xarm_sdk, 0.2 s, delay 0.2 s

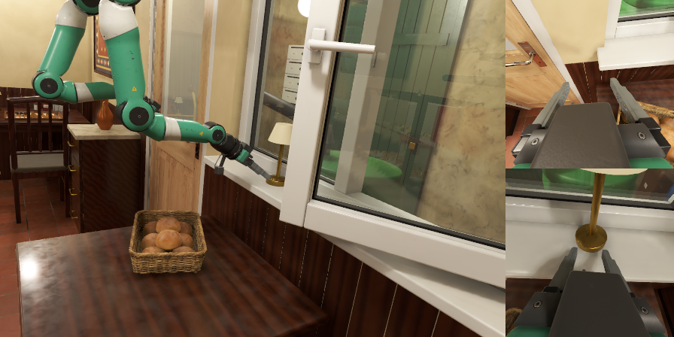R 472 -217 318, 81 -3 -58, -4 -100 0, 48. L 309 200 387, 80 0 -60, 0 -100 0, 80. Base. Camera -234 -1160 665, 55 79 -27, 83 -55 11
right.set_servo_cartesian([472.2, -217.3, 317.6, 179.8, -54.5, -2.0])
right.set_gripper_position(510)
left.set_servo_cartesian([309.2, 199.7, 386.6, 180.0, -53.1, 0.2])
left.set_gripper_position(850)
base.move(0.0, 0.0, 0.0)

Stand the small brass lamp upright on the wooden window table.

right.set_servo_cartesian([525.4, -220.8, 319.1, 179.9, -54.5, -2.1])
right.set_gripper_position(382)
left.set_servo_cartesian([309.4, 199.7, 386.7, 180.0, -53.1, 0.2])
